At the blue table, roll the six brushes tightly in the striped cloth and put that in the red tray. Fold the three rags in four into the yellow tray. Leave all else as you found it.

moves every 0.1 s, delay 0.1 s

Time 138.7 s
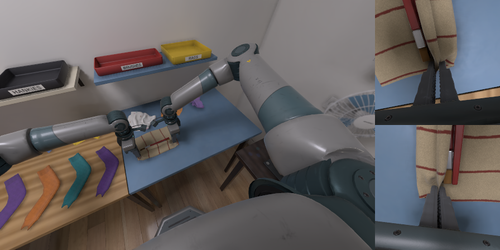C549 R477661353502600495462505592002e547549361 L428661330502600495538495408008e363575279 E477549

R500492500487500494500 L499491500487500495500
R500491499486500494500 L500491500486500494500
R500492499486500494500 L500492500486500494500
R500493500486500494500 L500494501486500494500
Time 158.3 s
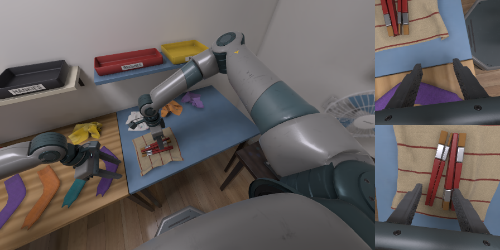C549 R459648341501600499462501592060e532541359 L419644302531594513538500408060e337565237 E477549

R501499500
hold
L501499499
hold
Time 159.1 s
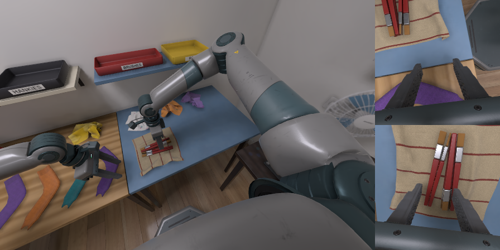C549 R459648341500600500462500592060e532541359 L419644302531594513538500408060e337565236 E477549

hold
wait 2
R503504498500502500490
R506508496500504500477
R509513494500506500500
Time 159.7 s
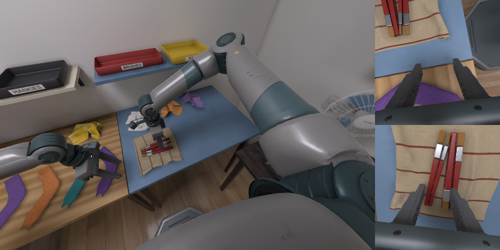C549 R460649341500600500463500593038e532541359 L419644302531594513538500408060e337565236 E477549

R509515494501506500493
R508516494500505500500
R506515495500504500500
R504512498
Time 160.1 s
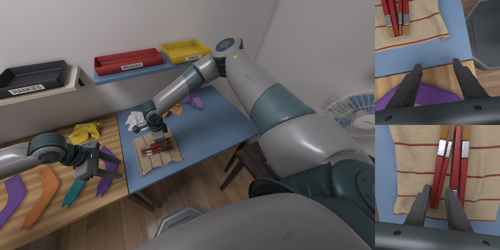C549 R462654339500600500469500595030e532545360 L419644302531594513538500408060e337565236 E477549

R503511499
R502510499
R502509499
R501508500
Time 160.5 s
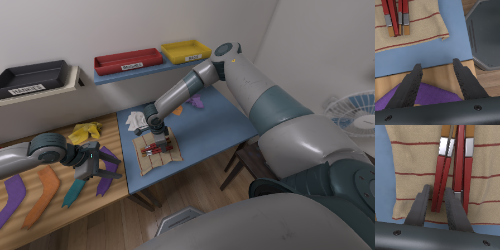C549 R463659338501600500471500596030e532548360 L419644302531594513538500408060e337565236 E477549

R501507500
R501507499
R501504499
R501502499
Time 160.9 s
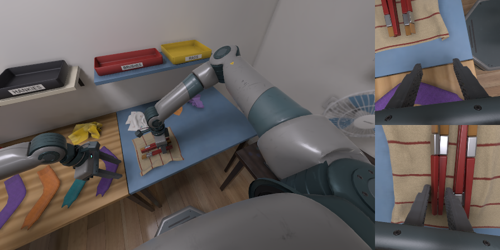C549 R463662338501600500471500596030e532550360 L419644302531594513538500408060e337565236 E477549

hold
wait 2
R501499500500500501495
hold
hold
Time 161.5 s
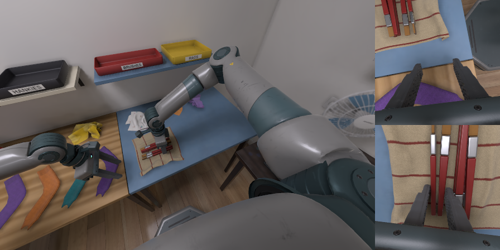C549 R463662338500600500471500596030e532551360 L419644302531594513538500408060e337565236 E477549

R501499499500500500495
hold
R501499499500500500495
hold
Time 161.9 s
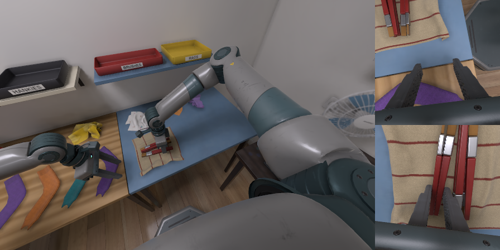C549 R463662338500600500471500596022e532551360 L419644302531594513538500408060e337565236 E477549

hold
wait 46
R501494500e497495499
R501489500 Le500497502
R500485500
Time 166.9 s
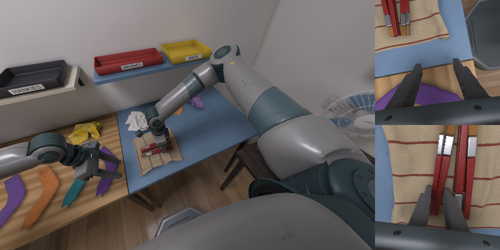C549 R463661338500600500471500596022e532550360 L419643302531594513538500408060e337565236 E477549

R500484500
R500486502500499500500
R499488506500497500500
R497490510500496500500
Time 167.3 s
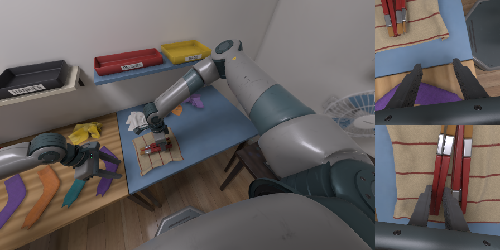C549 R463656339500600500470500595022e532546360 L419644302531594513538500408060e337564236 E477549

R496492513500495500500
R494495516500493500500
R493498518500492500500
R494500517500493500500
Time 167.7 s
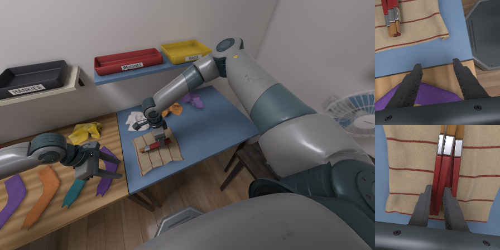C549 R461654344500600500463500593022e533545360 L419644302531594513538500408060e337564236 E477549

R495501514501494500500
R497502509501496501500
R499503503
R501503500
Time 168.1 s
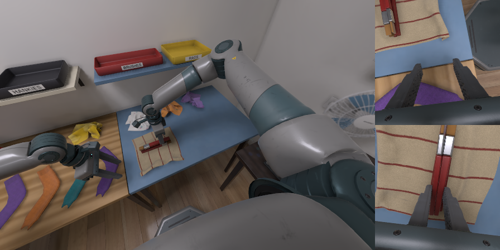C549 R459655349500600500457500590022e532546360 L419644302531594513538500408060e337564236 E477549

R501504499500500500500
R501504500
R501504499
hold
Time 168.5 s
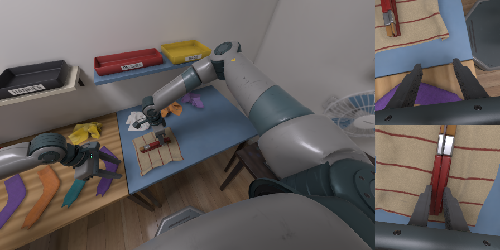C549 R459656349500600500457500590022e532547360 L419644302531594513538500408060e337564236 E477549

hold
hold
hold
hold
R501499500
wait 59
R501499499500500500510
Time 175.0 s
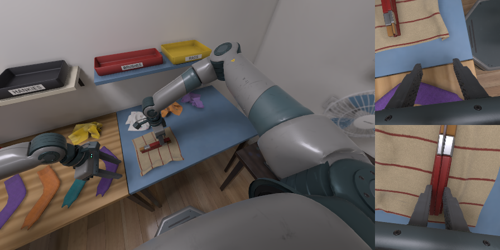C549 R459657349500600500457500590022e532548360 L419644302531594513538500408060e337564236 E477549

R501498499500500500507
hold
hold
R501499500500500500511
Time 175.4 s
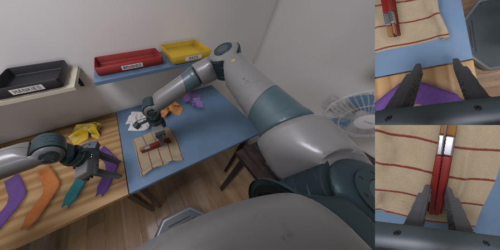C549 R459657349500600500457500590029e531548360 L419644302531594513538500408060e337564236 E477549

hold
R500499499
hold
R499500498500500501504
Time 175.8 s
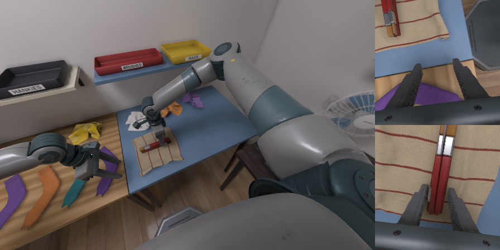C549 R458657349501600500457500590040e531548360 L419644302531594513538500408060e337564236 E477549

R496500497
R493500495500500500503
R488500493
R486501493e482502496
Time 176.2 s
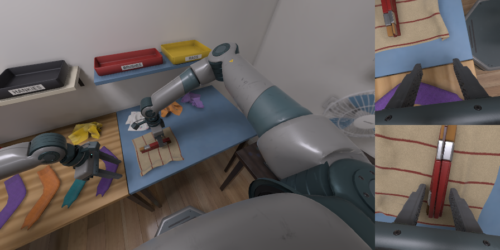C549 R456657348500600500457500590047e530548359 L419644302531594513538500408060e337564236 E477549

R487501493
R491502494
R496503496
R499506498
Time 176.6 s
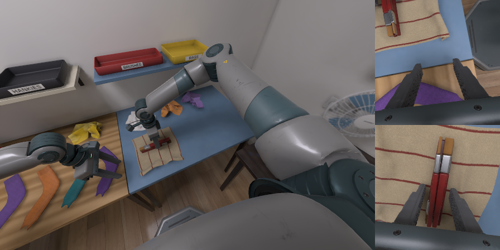C549 R452657346501600500457500590047e525548358 L419643302531594513538500408060e337564236 E477549

R500508499
R500509499
R500508499
R501506499
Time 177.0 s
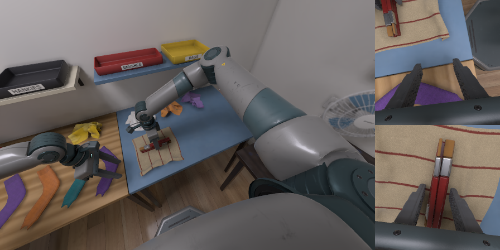C549 R451660345501600500457500590047e523550358 L419643302531594513538500408060e337564236 E477549

hold
hold
hold
R501499500500500500497
hold
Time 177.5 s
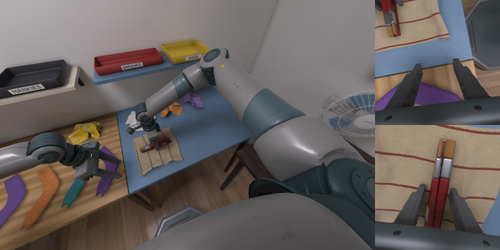C549 R451662345500600500457500590047e523552358 L419643302531594513538500408060e337564236 E477549

R501499500500500501497
hold
R501499499500500500497
R501499499
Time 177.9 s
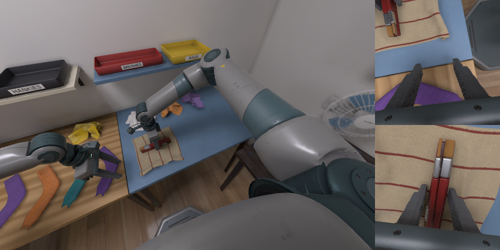C549 R451662346500600500457500590042e524552358 L419643302531594513538500408060e337564236 E477549

R501499499500500500497
hold
R501499500500500500497
hold
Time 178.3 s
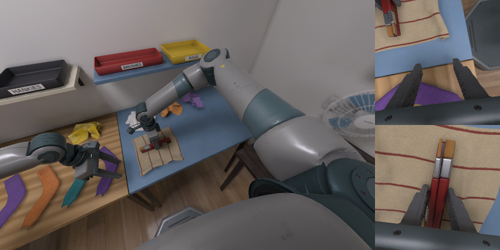C549 R451662345500600500457500590036e523552358 L419643302531594513538500408060e337564236 E477549

R501499499500500500497
hold
R501499499500500500497
hold
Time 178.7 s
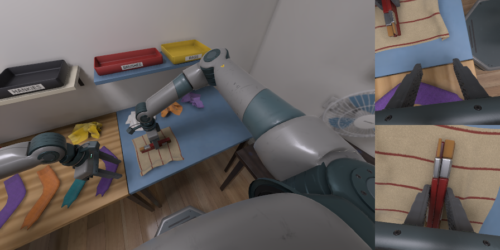C549 R451662345500600500457500590030e523552358 L419643302531594513538500408060e337564236 E477549

R501499500500500500497
hold
R502499500501500501497
hold
hold
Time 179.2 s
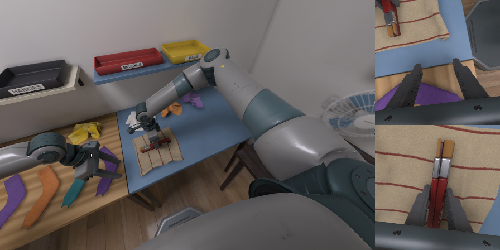C549 R451662345500600500457500590028e523552358 L419643302531594513538500408060e337564236 E477549

R501499499
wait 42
R502499498
R502499497500501500500
R503499496
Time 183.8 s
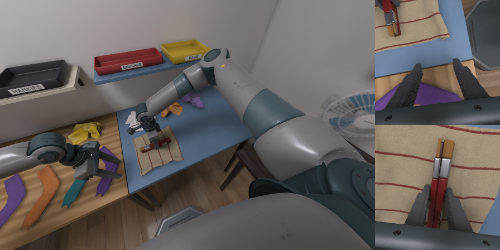C549 R451662345500600500457500590028e524552358 L419643302531594513538500408060e337564236 E477549

R503498495500502500500
R503499494
R503499494500502500500
R503499494500502500500
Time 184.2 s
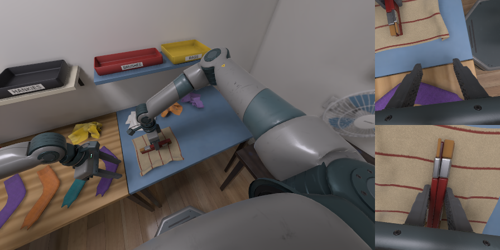C549 R452662343500600500459500591028e524551358 L419643302531594513538500408060e337564236 E477549

R504499494500502500500
R504499495500502500500
R503499496
hold
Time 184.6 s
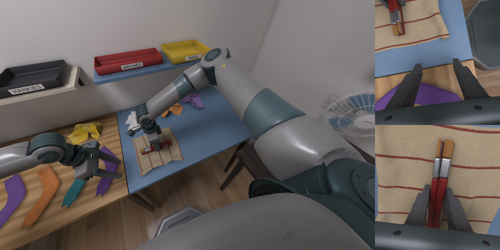C549 R453662342500600500461500592028e524551358 L419643302531594513538500408060e337564236 E477549

hold
hold
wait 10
R501499499500500500514
hold
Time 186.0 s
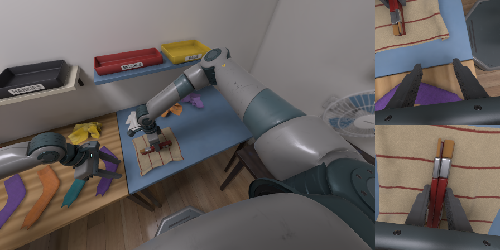C549 R453662341500600500461500592030e524551358 L419643302531594513538500408060e337564236 E477549

hold
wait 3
R502495500 L504500500500503501496
R502491500e500493500 L508502500499507503492
R502487500 L511504501499511506500
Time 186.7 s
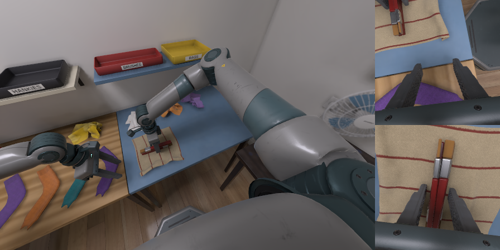C549 R453661341500600500461500592042e524551358 L419644302531594513537500407056e337564237 E477549

R502485499 L513505502498514507495
R502484499500499500500 L514506502498515508500
R502482499 L514506502498516508495
R502482499500499500500 L514506502499516508500
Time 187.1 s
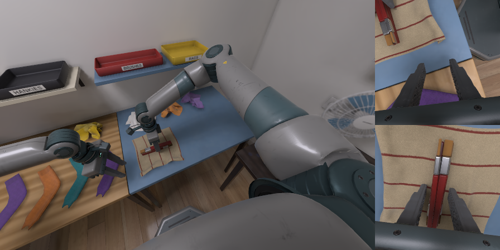C549 R453658341500600500461500592042e525548358 L423647303526596507522501403047e341565247 E477549

R502484499500499500500 L515506502499515507500
R503488499 L514505502499514507500
R504492499500498500500 L513505502500513506496
R506495499500497500500 L512505501500512505500
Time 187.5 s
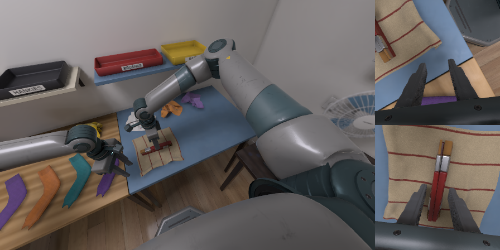C549 R454652341500600500460500591042e526545358 L428649304517598501503500400042e346565259 E477549

R508498497500495500497 L511505500500510505500
R513500494500492500500 L510504500500509504500
R517502491500489500500 L510503501501509504496
R522502489500486500500e513498502 L510504501501509503500
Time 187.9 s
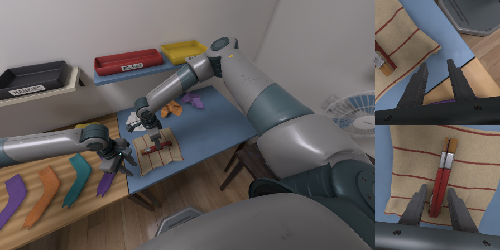C549 R456651340500600500454500589039e528544359 L432651304511599499489500401038e351565267 E477549

R526503487500484500497e516497502 L511504500501509503500e512501516
R529503485500482500500e518498503 L510504499501508503500e512499516
R531503483499481500500e519499503 L510503500501508504500e512500516
R532504483499480500500 L509504500501507503500e512501514
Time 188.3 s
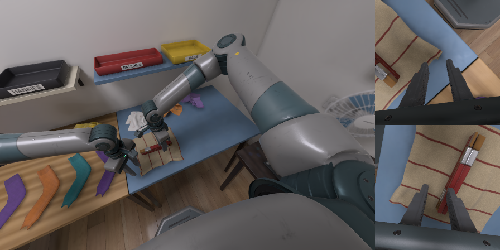C549 R465652336500600501438499578036e534542360 L435652305507600499478500402034e355565273 E477549

R532504483500480500497 L509504500501507503497e511502513
R531504484500480500500 L508503499501507503500
R530504484500481499500 L507503499501506502500
R528503485500483499500 L507502499500505502500
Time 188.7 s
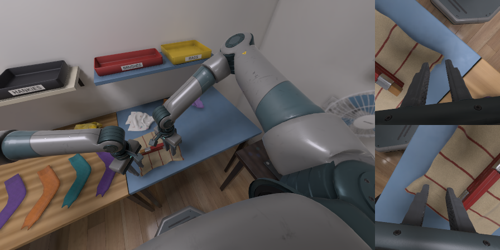C549 R476654330499600500420499560033e541542360 L438654305503600499469500405031e359565278 E477549

R524503486500484499497 L506502500500505502500
R520502489499487500500 L505501500501504502500
R516502491499490500500 L504501500501503501500
hold
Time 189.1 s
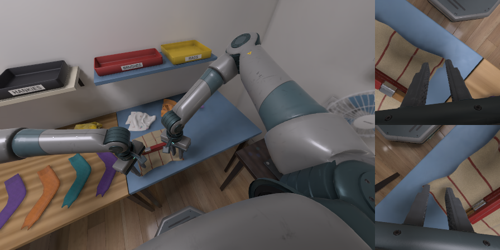C549 R485655325500600500410500543030e546542361 L440655305501600500463500407031e362566281 E477549

R504500497 L501500498500501500500
hold
hold
hold
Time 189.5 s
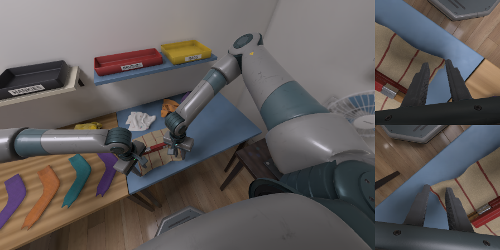C549 R487655324500600500408500538030e547542361 L441655305500600500462500408031e362566281 E477549

hold
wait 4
R501502499 L500503499500500500497
R502506499 L500506499500500500497
R502510499 L500510499
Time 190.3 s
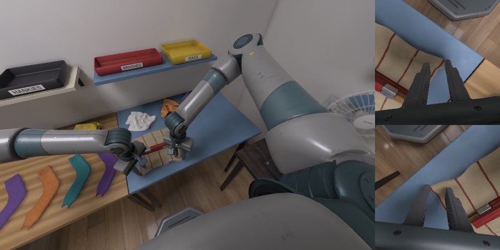C549 R487656324500600500408500539030e547542361 L440656305500600500462500408028e362566281 E477549

R502511500501500500497e502516501 L501511499
R502512500e503518501 L501512499
R502512499e502515501 L501512499
R502510499 L501510499
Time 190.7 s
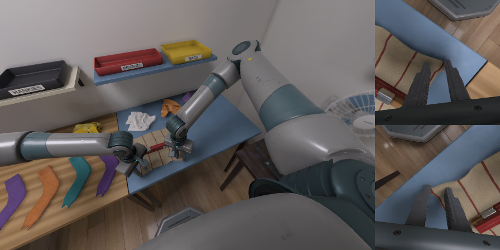C549 R488660324500600500408500539027e548547361 L441660305500600500462500408028e362569281 E477549

R501508499 L501508499
hold
hold
hold
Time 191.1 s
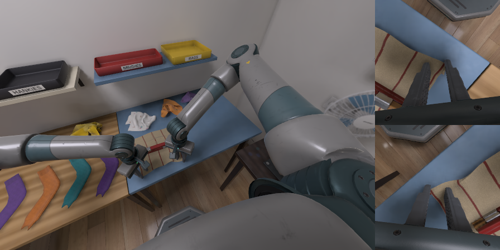C549 R488663324500600500408500539027e548550362 L441663305500600500462500408028e363572281 E477549

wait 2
R500501500500500500495 L500500500500500500494
L501501500
R499501500500500500495 L501500501500500500495
R498501501 L502500502
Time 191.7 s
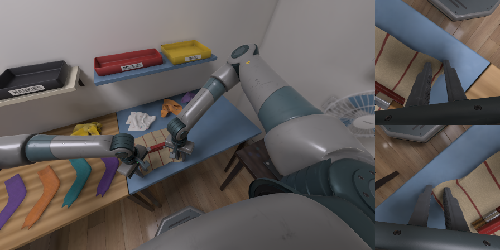C549 R488663325500600500408500539022e548550362 L441663305500600500462500408023e363572281 E477549

R498501501500500500495 L502500502500500500494
R497501501 L502500503
R497501500500500500494 L502500503500500500494
R497501500500500500494 L502501503500500500494
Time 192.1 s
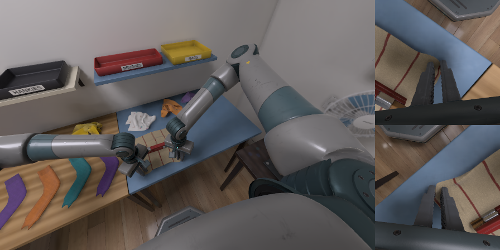C549 R487663325500600500408500539012e548550362 L441663306500600500462500408012e363572282 E477549

R497501500 L502501502500500500495
R497501500 L501500502
R497501501 L501500503
hold
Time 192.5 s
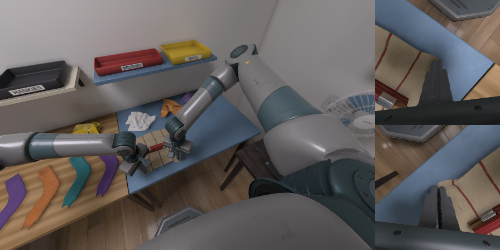C549 R486663325500600500408500538004e547550362 L441663307500600500462500408000e364572282 E477549

hold
hold
hold
R500497501 L500497501
R500493502 L499492502
